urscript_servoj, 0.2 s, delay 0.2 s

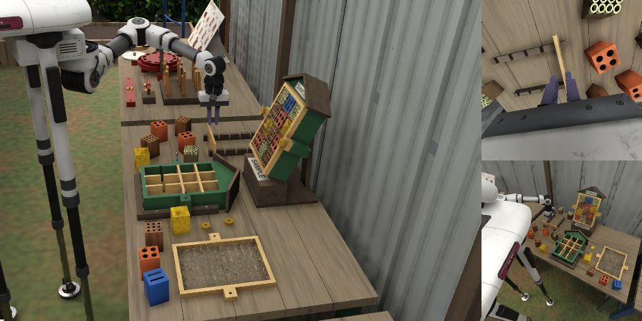R joints -39 102 96 110 81 80 40, 691 -127 888, 0 -1 -100, -94 33 0, 15. Torso joints 619. Base. Camera -198 -1605 1730, 49 71 -51, 84 -54 6
servoj([-0.6854, 1.7734, 1.6811, 1.9282, 1.4140, 1.3924, 0.6937])
rq_move(219)
set_torso([0.619])
set_base([0.000, 0.000, 0.0000])

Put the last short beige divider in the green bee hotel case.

servoj([-0.7013, 1.7199, 1.7635, 1.9196, 1.4915, 1.3429, 0.7263])
